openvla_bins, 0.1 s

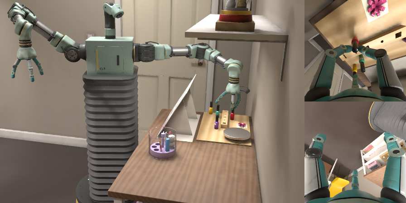R -632 -132 1671, -1 95 31, 100 0 0, 142, tips 0 -82 147, 71 41 147, -71 41 147. L 479 32 1960, -1 95 31, -18 31 -93, 75, tips 0 17 147, 15 -9 147, -89 -51 135. Base. Camera 730, 1 -95 -31

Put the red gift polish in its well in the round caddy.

128 128 128 128 128 128 255 128 128 128 128 128 128 128 128 128 128 128 128 128 128 128 128 128 127 128 126 129 128 128 128 128 128 128 128
